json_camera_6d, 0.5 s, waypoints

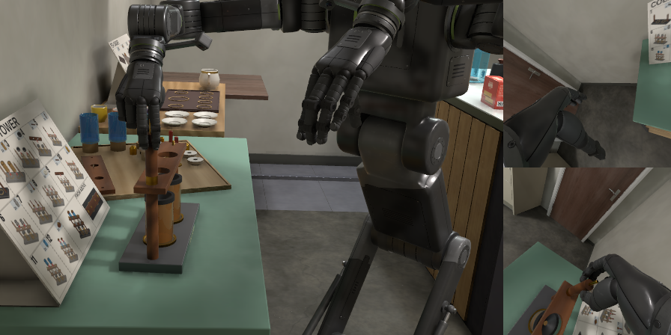R -180 -48 988, -4 95 32, 2 32 -95, 12, tips 12 33 123, 25 60 125, 7 61 124, -10 40 60, -21 39 54. L 113 -58 774, -4 95 32, 69 -20 70, 96, tips 15 12 123, 21 -106 124, 4 -106 125, -13 -107 122, -28 -104 102. Base. Camera 528, 4 -95 -31
{"right": {"position": [-0.180, -0.048, 0.988], "rotation": [0.999, 0.034, 0.036, 0.023, 0.318, -0.948], "gripper": 0.012, "thumb": [0.012, 0.033, 0.123], "index": [0.025, 0.060, 0.125], "middle": [0.007, 0.061, 0.124], "ring": [-0.010, 0.040, 0.060], "little": [-0.021, 0.039, 0.054]}, "left": {"position": [0.113, -0.058, 0.774], "rotation": [-0.723, -0.249, 0.645, 0.689, -0.199, 0.697], "gripper": 0.096, "thumb": [0.015, 0.012, 0.123], "index": [0.021, -0.106, 0.124], "middle": [0.004, -0.106, 0.125], "ring": [-0.013, -0.107, 0.122], "little": [-0.028, -0.104, 0.102]}, "base": [0.000, 0.000, 0.000]}

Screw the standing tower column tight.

{"right": {"position": [-0.180, -0.048, 0.987], "rotation": [0.642, 0.273, -0.716, -0.765, 0.174, -0.620], "gripper": 0.000, "thumb": [0.019, 0.050, 0.118], "index": [0.022, 0.053, 0.122], "middle": [0.006, 0.053, 0.121], "ring": [-0.010, 0.042, 0.056], "little": [-0.021, 0.040, 0.052]}, "left": {"position": [0.113, -0.058, 0.774], "rotation": [-0.723, -0.248, 0.645, 0.689, -0.199, 0.697], "gripper": 0.096, "thumb": [0.015, 0.012, 0.123], "index": [0.021, -0.106, 0.124], "middle": [0.004, -0.106, 0.125], "ring": [-0.013, -0.107, 0.122], "little": [-0.028, -0.104, 0.102]}, "base": [0.000, 0.000, 0.000]}
